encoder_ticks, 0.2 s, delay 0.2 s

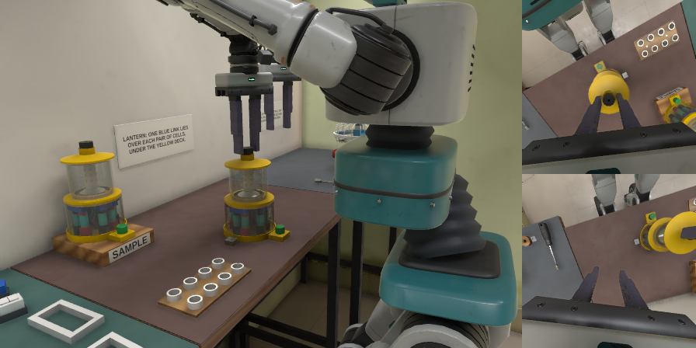R joints 122 50 -106 112 -68 91 85, 402 -219 233, 0 0 -100, 43 90 0, 48. L joints 120 13 -104 102 -63 79 63, 374 1 209, 0 0 -100, 34 94 0, 37. Torso joints 307. Base. Camera -83 740 367, 48 -84 -25, -87 -49 -2
3433,2622,845,3326,1273,3084,3010,48,3409,2196,866,3210,1334,2941,2767,37,307,0,0,2048

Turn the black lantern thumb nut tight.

3433,2622,845,3326,1273,3084,3010,48,3474,2177,797,3212,1396,2882,3300,37,307,0,0,2048
